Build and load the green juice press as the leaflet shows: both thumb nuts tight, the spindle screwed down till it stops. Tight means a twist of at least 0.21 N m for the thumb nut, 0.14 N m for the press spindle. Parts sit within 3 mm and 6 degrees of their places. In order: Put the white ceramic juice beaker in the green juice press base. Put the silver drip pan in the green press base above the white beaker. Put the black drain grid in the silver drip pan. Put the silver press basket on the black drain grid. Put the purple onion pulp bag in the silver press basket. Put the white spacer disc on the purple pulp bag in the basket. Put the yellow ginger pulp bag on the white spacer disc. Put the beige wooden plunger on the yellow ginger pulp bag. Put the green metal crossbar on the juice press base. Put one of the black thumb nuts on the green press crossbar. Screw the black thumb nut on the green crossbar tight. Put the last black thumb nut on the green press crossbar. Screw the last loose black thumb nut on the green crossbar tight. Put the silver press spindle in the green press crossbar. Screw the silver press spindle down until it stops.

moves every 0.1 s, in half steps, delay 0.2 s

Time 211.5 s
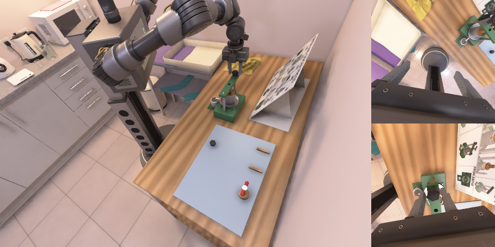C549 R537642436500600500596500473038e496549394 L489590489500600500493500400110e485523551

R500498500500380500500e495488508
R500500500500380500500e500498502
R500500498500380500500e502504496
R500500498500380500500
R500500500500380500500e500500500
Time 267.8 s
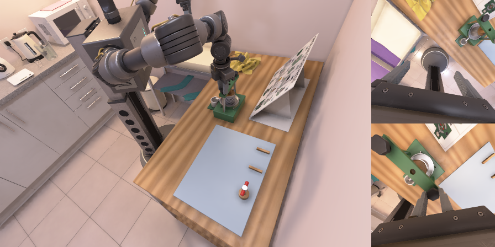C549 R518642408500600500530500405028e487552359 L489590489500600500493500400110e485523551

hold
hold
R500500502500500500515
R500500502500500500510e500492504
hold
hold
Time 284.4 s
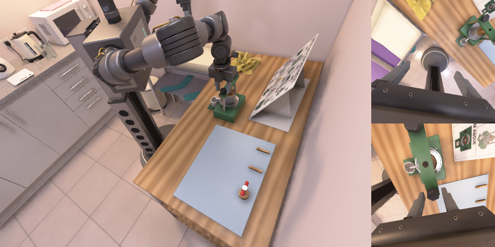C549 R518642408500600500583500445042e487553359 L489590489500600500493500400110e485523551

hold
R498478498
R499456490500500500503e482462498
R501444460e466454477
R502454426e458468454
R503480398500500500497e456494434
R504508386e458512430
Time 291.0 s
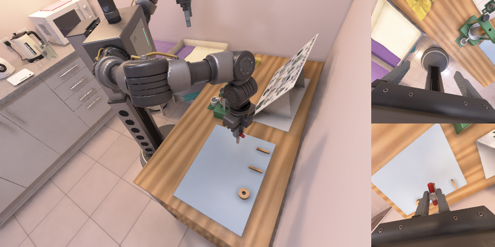C549 R524644352500600499570500572019e470556333 L489590489500600500493500400110e485523551

R504470593500426500500e526462548
R502470593500426500500e526464550
R502470593502426500500e526468552
R504470591502426502500
R504470591500426500500
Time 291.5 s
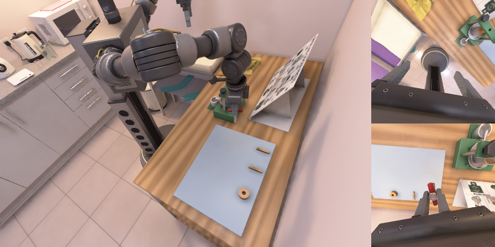C549 R525637375500600499514500599019e476548345 L489590489500600500493500400110e485523551

R504470591500426500500
R504470593500426500500
R504470593502426500500
R504470593502426500500
R502472591500426500500
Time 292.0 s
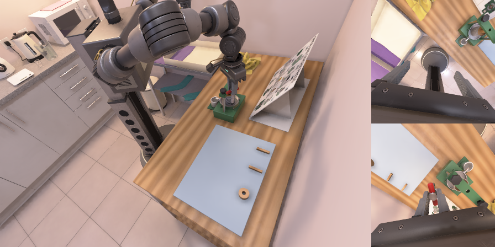C549 R526630397500600500453500588019e482541360 L489590489500600500493500400110e485523551

R502478587500430500500e512472573
R503484581500436500500
R503494562500450500500
R502502540500466500500
R500508518502484500500
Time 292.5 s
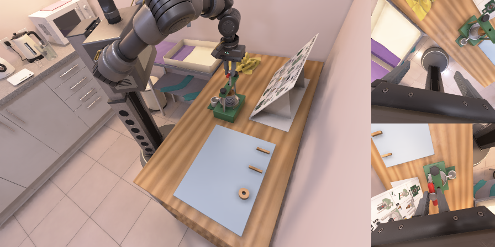C549 R527625418500600500411500546019e485535377 L489590489500600500493500400110e485523551

R499508506502494500500
hold
R500502500
hold
hold
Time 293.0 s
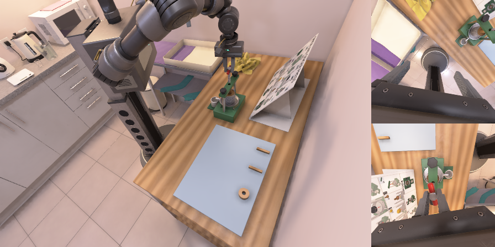C549 R527626422500600500407500536019e486536379 L489590489500600500493500400110e485523551

hold
hold
R500500500
R500504500
R500510500
R500512500
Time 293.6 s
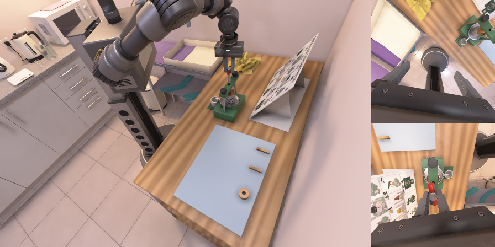C549 R527627422500600500407500536019e486536379 L489590489500600500493500400110e485523551

R500512500
R498510500
R498510500
R500510500
R500508500
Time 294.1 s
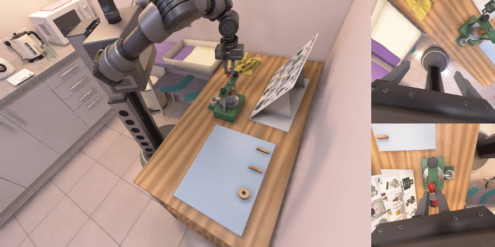C549 R527630422500600500407500536019e487538378 L489590489500600500493500400110e485523551

R500498500
hold
hold
hold
hold
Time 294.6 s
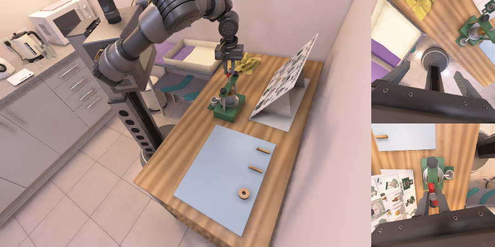C549 R527630422500600500407500536019e487538378 L489590489500600500493500400110e485523551

hold
R500500500498546500500
R500500500498590500500
R500500500500618500500
R500500500500622500500
R500500500500622500500e507518491
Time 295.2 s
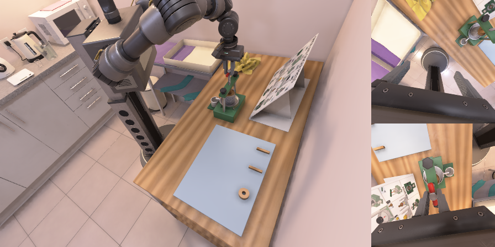C549 R527630422500600500427500568019e489541377 L489590489500600500493500400110e485523551

R500500500500622498500
R500500500500622498500e500500500
R500500500500622500500
R500500500500620500500e498494504
R500500500500620500500
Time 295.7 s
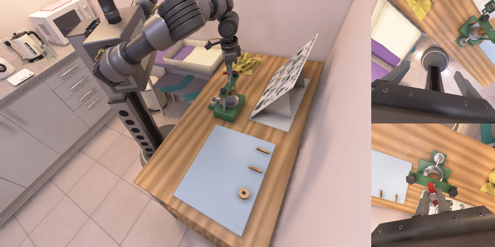C549 R527630422500600500521500598019e490544376 L489590489500600500493500400110e485523551

R500500500498620500500e498494504
R500500500500622500500e500496502
R500500500500620500500
R500500500498622500500e500500502
R500500500500622500500e500500502
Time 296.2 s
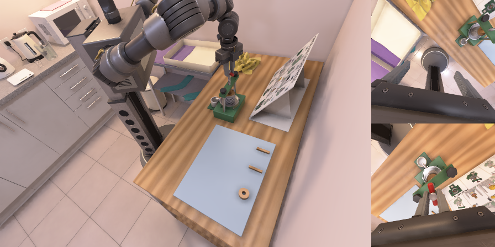C549 R527630422500600500595500533019e490544376 L489590489500600500493500400110e485523551

R500500500500620500500e498494504
R500500500500622500500e500498502
R500500500500620500500e500500500
R500500500500622500500e500498502
R500500500500614500500
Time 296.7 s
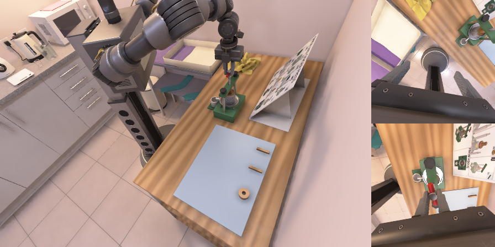C549 R527630422500600500577500436019e490543376 L489590489500600500493500400110e485523551

R502500500500576500500
R502498500500534500500
hold
hold
hold
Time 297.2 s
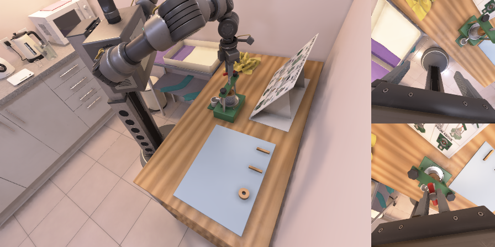C549 R527630422500600500522500403019e490545375 L489590489500600500493500400110e485523551

R502500500500498500540
R502500500500498500540
R500500500500498500540
R500500500500500500540
R500500500500500500534
hold
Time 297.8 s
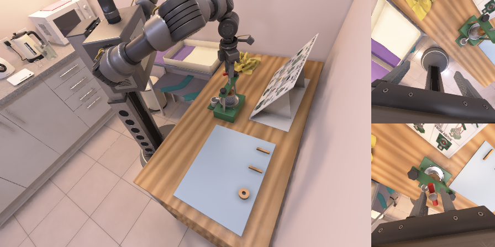C549 R527631422500600500522500403049e490545375 L489590489500600500493500400110e485523551

hold
hold
R500500500500476500500
R500500500500434500500e493482507
R500498500500400500500
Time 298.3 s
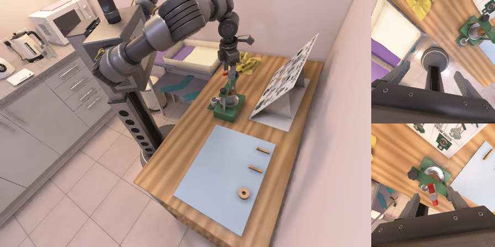C549 R527631422500600500527500404068e490545375 L489590489500600500493500400110e485523551

R498498500500386500500
R498498500500384500500
R500500500500384500500e491478513
R500500500500384500500
R500500500500384500500
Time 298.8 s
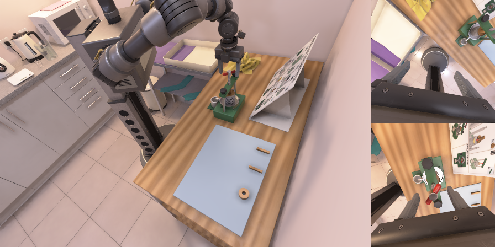C549 R527631422500600500593500462068e488540378 L489590489500600500493500400110e485523551

R500500500500384500500e489478515
R500498500500386500500
R500498500500384500500e496492504
R500498500500384500500
R500502500500384500500e502504496
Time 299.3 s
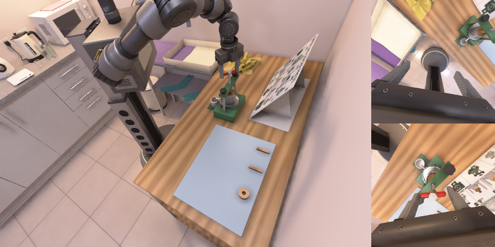C549 R527630422500600500583500556068e486535381 L489590489500600500493500400110e485523551

R500500500500384500500
R500500500500384500500e503506494
R500498500500384500500
R498500500500384500500e502504496
R500500500500384500500
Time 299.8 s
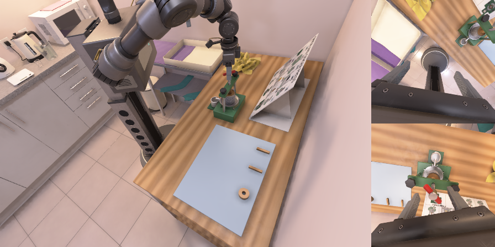C549 R527630422500600500500500600068e486535381 L489590489500600500493500400110e485523551

R500500500500386500500e502504496
R500500500500384500500
R498500500500384502500e500502498
R500500500500384502500e500500500
R500500500500384500500
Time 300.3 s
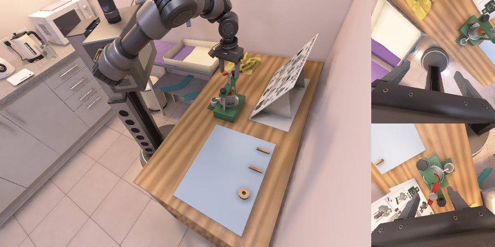C549 R527631422500600500417500555068e486535381 L489590489500600500493500400110e485523551

R500500500500382500500e498500498
R498498500500406500500
R500500500500450500500
R500498500500484500500
hold
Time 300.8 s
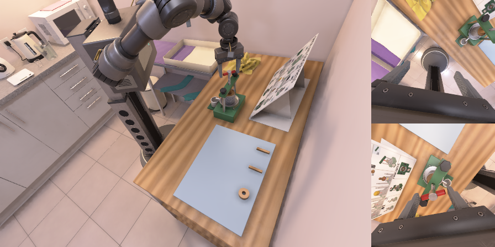C549 R527630422500600500402500478068e486535381 L489590489500600500493500400110e485523551

R500500500500500500482
hold
hold
hold
hold
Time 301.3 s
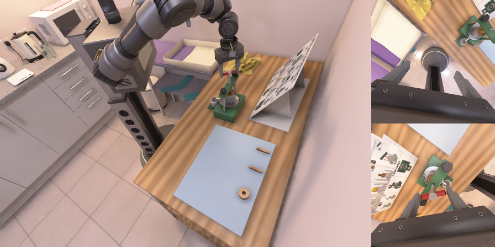C549 R527630422500600500403500477058e486535381 L489590489500600500493500400110e485523551

hold
R500500500500524500500
R500500500500566500490
R500500500500602500500
R500500500500616500500
R500500500500616500500
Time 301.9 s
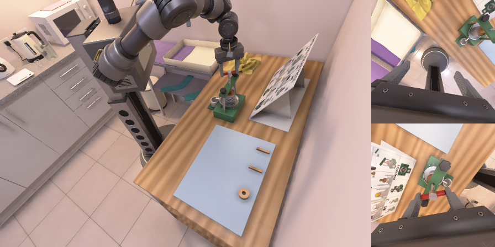C549 R527631422500600499400500504057e487537380 L489590489500600500493500400110e485523551

R500500500500616498500
R500500500500616498500
R502500500500618498500
R502500500500616498500e507516493
R502500500500616498500e500502498
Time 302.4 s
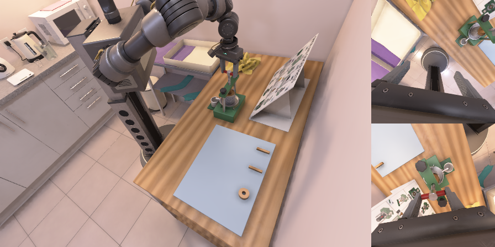C549 R527631422500600500449500586057e490543376 L489590489500600500493500400110e485523551

R500500500500616500500e498496500
R500500500500618500500
R500500500500616500500e500498500
R500500500500616500500
R500500500500616500500e500498502
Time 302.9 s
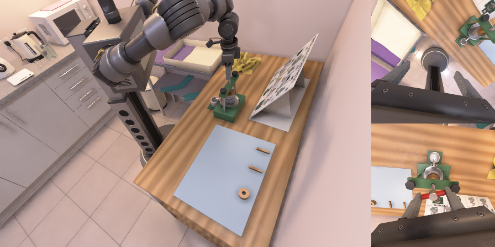C549 R527631422500600500545500590057e490544375 L489590489500600500493500400110e485523551

R500500500500618500500e500498502
R500500500498616500500
R500500500498616500500e498496504
R500500500500616500500
R500500500500618500500e498498500
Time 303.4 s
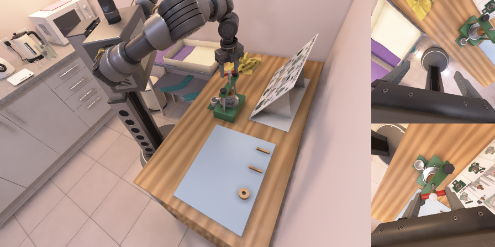C549 R527631422500600500599500512057e490544376 L489590489500600500493500400110e485523551

R500500500500618500500e500496502
R500500500500618500500
R500500500500616500500e500498500
R500500500500616500500e500500500
R500500500500594500500
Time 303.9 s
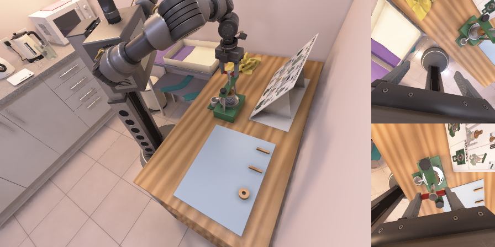C549 R527631422500600500564500423057e490545376 L489590489500600500493500400110e485523551

R500500500500552500500
hold
hold
hold
R500500500500500500514
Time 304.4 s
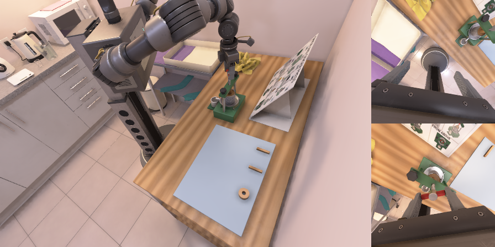C549 R527631422500600500517500402057e490545375 L489590489500600500493500400110e485523551

R500500500500500500511
hold
hold
R500500500500476500500
R500500500500434500500e493484507
R500498500500400500500
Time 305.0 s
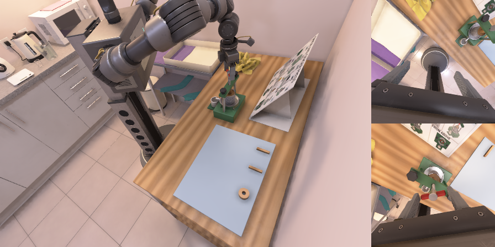C549 R527631422500600500518500402068e490545375 L489590489500600500493500400110e485523551

R500498500500386500500
R498500500500384500500
R500500500500384500500e491478511
R500500500500384500500
R500498500500386500500
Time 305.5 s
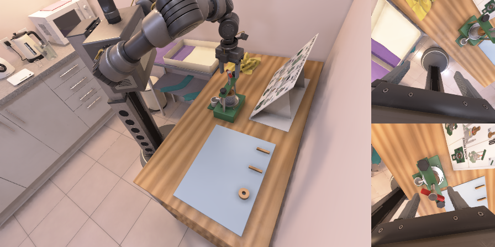C549 R527631422500600500586500449068e489540378 L489590489500600500493500400110e485523551

R498500500500386500500e489478513
R500500500500384500500
R500498500500384500500e495490506
R500498500500386500500
R500500500500386500500e503504494
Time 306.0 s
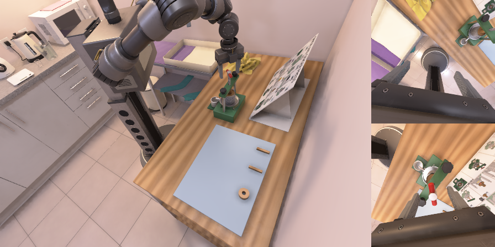C549 R527631422500600500590500543068e487536381 L489590489500600500493500400110e485523551

R500500500500384500500
R500500500500384500500e500504496
R500500500500384500500
R498500500500384500500e500500500
R500498500500384500500e500500498
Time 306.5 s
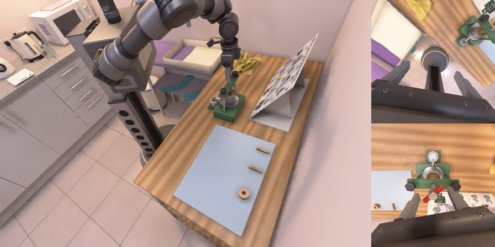C549 R527631422500600500514500599068e487536381 L489590489500600500493500400110e485523551

R500500500500384500500
R500500500500384502500e500502498
R500500500500386502500
R500500500500386500500e502504496
R500500500500384500500
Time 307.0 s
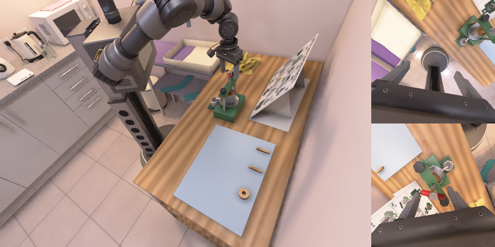C549 R527631422500600500425500567068e487536381 L489590489500600500493500400110e485523551

R498500500500384500500e503506494
R500498500500408500500
R500500500500450500500
hold
hold
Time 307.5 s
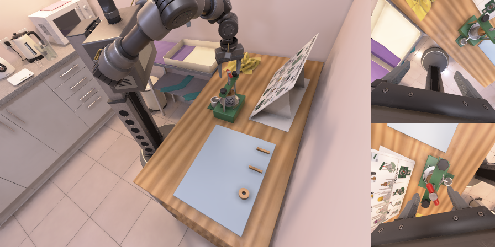C549 R527631422500600500401500485068e487536381 L489590489500600500493500400110e485523551

R500500500500500500460
R500500500500500500460
R500500500500500500460
R498498500500502500460
R498498500500502500472
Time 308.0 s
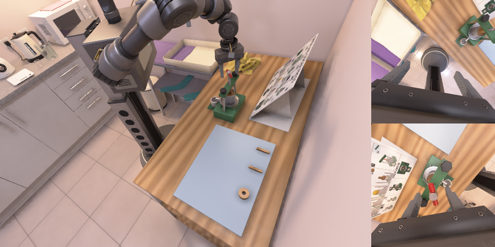C549 R528631422500600500402500482044e487536381 L489590489500600500493500400110e485523551

hold
hold
hold
R500500500500522500500
R500500500500564500500
R500500500500600500500
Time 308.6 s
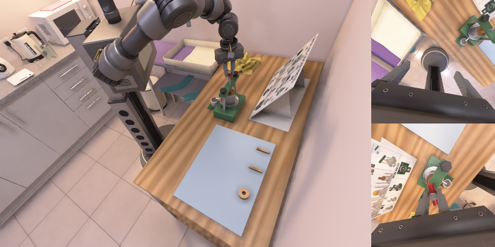C549 R527631422500600500401500483019e487536380 L489590489500600500493500400110e485523551

R500500500500614500500
R500500500500616500500
R500500500500616500500
R500500500500616498500
R500500500500616498500e507516491
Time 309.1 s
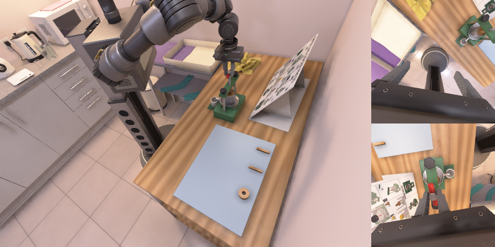C549 R527631422500600500422500563019e489542377 L489590489500600500493500400110e485523551

R500500500500616498500
R500500500500616498500e500502498
R502500500500616498500
R500500500500614500500e500502500
R500500500500616500500e500498502
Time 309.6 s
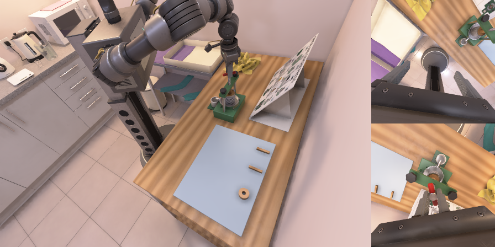C549 R527632422500600500509500600019e490544376 L489590489500600500493500400110e485523551

R500500500500616500500
R500500500500616500500e500500500
R500500500500616500500e498496502
R500500500498616500500
R500500500498616500500e500500502
